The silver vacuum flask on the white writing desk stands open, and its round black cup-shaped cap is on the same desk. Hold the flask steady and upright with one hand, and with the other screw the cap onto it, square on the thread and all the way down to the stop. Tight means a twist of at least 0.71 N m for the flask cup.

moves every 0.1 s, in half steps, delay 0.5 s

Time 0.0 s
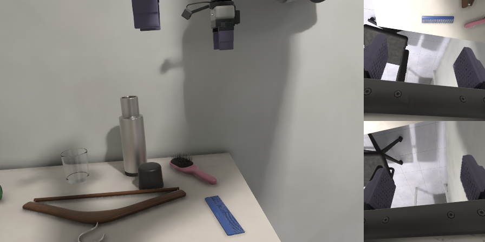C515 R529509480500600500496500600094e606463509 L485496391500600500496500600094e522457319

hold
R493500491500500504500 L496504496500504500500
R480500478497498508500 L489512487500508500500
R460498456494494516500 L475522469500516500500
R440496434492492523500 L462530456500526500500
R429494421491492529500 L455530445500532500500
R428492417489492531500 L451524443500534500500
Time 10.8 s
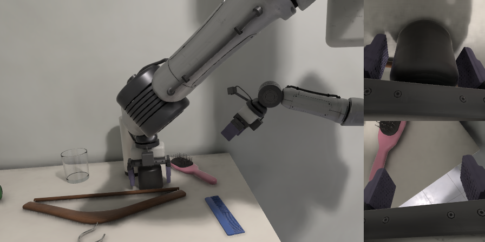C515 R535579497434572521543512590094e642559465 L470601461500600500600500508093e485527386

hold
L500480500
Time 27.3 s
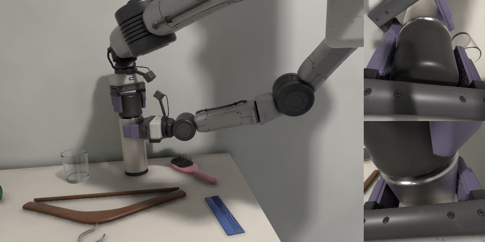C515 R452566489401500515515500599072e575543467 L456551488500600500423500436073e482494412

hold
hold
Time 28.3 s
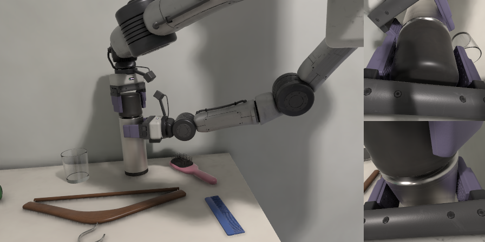C515 R452566489401500514514500599072e575543468 L456551489500600500424500436081e482494412

R533498493 L500472496
R559496492 L500446498
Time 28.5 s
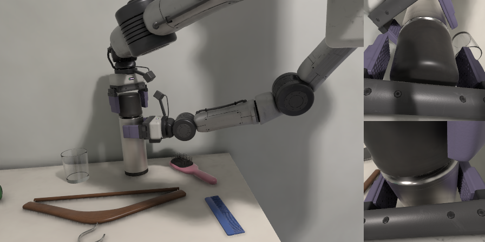C515 R452566489401500513513500599089e575543468 L456551488500600500423500436094e482494412

R577492490 L500424498
R588490489 L500412500
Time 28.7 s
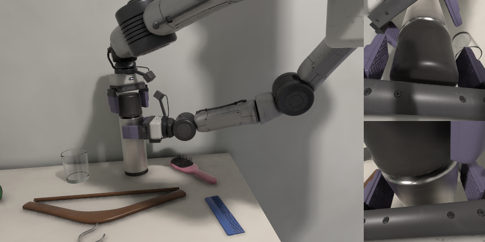C515 R452566489401500513513500599094e575543469 L456551488500600500423500436094e482494412

R586490486 L500414500
R569492489 L500430500500500500500
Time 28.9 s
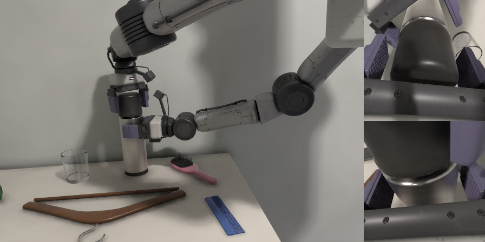C515 R454565489401500513513500599094e580546469 L456550488500600500422500438094e481493411

R549496493 L500448500
R526496497 L500472500
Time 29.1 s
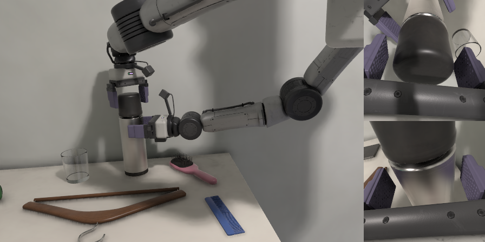C515 R461565487401500513513500599094e589551468 L456543488500600500421500438094e479490410

hold
hold
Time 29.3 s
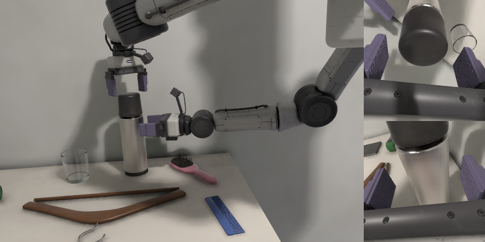C515 R470564486401500513513500599094e599555467 L456534488500600500421500438094e477485409

hold
hold
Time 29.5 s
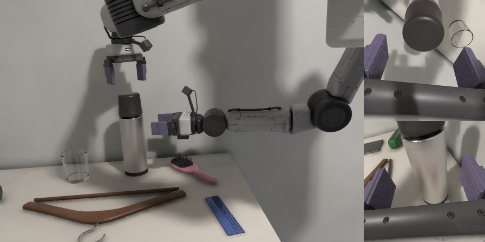C515 R477563485401500513513500599094e605557467 L456527488500600500421500438094e477483409

hold
hold
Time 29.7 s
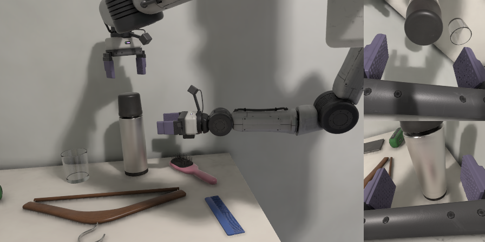C515 R480563485401500513513500599094e606558467 L456524488500600500421500438094e477482409

hold
hold
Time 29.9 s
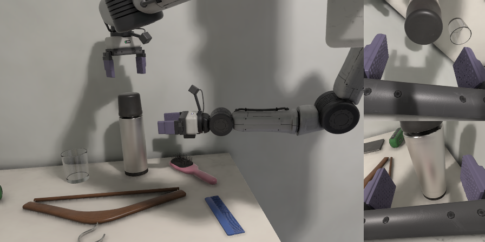C515 R480563485401500513513500599094e606557467 L456525488500600500421500438094e477482409

hold
hold
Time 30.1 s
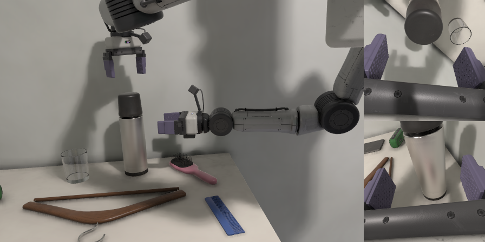C515 R480563485401500513513500599094e606557467 L456525488500600500421500438094e477482409

hold
hold
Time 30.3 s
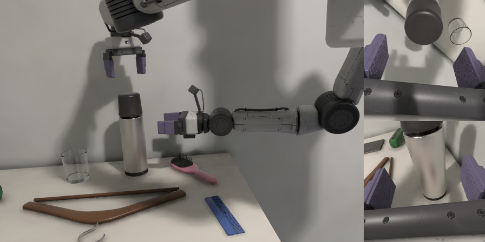C515 R480563485401500513513500599094e606557467 L456525488500600500421500438094e477482409

hold
hold
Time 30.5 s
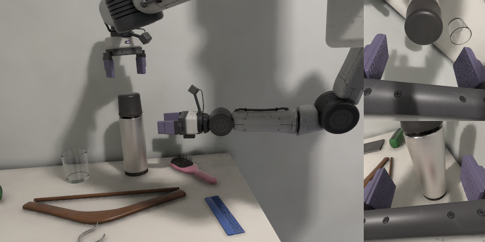C515 R480563485401500513513500599094e606557467 L456525488500600500421500438094e477482409

done
